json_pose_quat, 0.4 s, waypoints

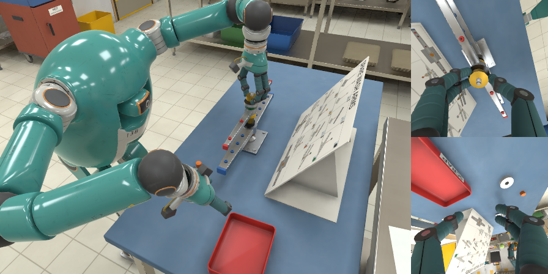R 537 -229 130, 14 55 -82, -91 39 11, 57, tips 0 -38 145, 12 36 146, -12 36 146. L 502 119 181, 0 0 -100, -85 53 0, 28, tips 0 23 146, 12 -22 147, -12 -22 147. Base. Camera 716 -601 663, -35 67 -66, 90 43 -4
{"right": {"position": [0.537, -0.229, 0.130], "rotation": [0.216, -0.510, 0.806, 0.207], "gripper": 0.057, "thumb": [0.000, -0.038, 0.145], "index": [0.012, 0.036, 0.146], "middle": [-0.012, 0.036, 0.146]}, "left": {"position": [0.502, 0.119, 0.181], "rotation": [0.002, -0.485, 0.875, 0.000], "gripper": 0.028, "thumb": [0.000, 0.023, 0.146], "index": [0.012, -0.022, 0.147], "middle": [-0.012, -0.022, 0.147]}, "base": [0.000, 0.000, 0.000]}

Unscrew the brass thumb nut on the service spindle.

{"right": {"gripper": 0.058, "index": [0.012, 0.037, 0.146], "middle": [-0.012, 0.037, 0.146]}, "left": {"position": [0.503, 0.117, 0.181], "rotation": [0.003, -0.829, 0.559, -0.004], "gripper": 0.009, "thumb": [0.000, 0.005, 0.139], "index": [0.012, -0.010, 0.142], "middle": [-0.012, -0.009, 0.142]}}
